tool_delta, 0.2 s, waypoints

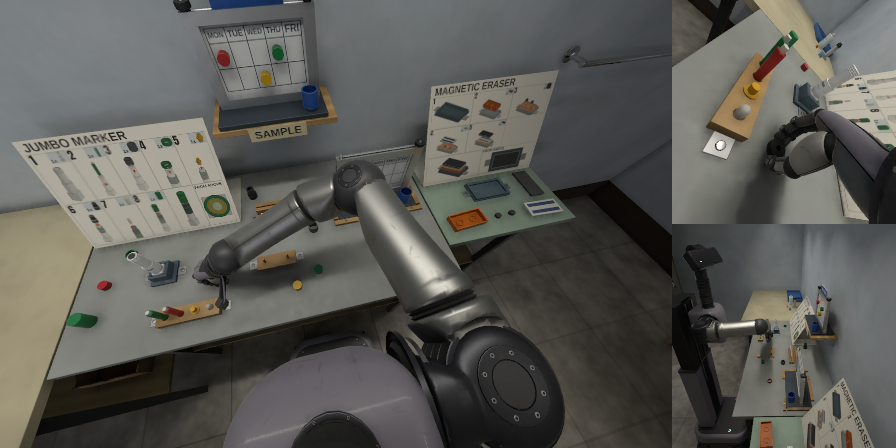R -315 594 177, 0 100 0, -99 0 13, 23, tips 12 22 105, 20 58 105, 5 58 105, -8 34 56. Base. Head -12 59. Camera 1409, 0 86 52, 100 0 0

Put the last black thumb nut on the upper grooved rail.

R500500500500500500483t500503500i500496500m500496500r500500500 B500500500
